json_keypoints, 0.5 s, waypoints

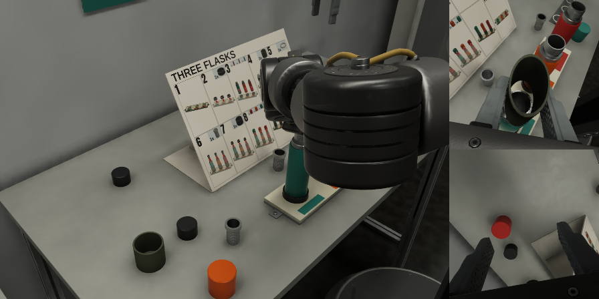R 437 -381 272, 1 0 -100, -70 71 0, 73. L 392 144 231, -7 -78 -62, -100 9 1, 35. Base. Camera 305 910 687, 26 -77 -58, -95 -32 0
{"right": {"points": [435.9, -380.4, 392.5, 469.2, -413.4, 272.7, 403.9, -347.7, 272.2]}, "left": {"points": [401.2, 237.7, 305.3, 365.0, 146.4, 231.1, 419.7, 141.4, 230.8]}, "base": [0.0, 0.0, 0.000]}

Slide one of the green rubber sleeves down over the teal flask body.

{"right": {"points": [436.2, -380.9, 392.1, 469.5, -413.9, 272.3, 404.2, -348.2, 271.9]}, "left": {"points": [401.3, 238.0, 289.1, 357.5, 147.4, 214.9, 427.4, 141.1, 214.5]}}
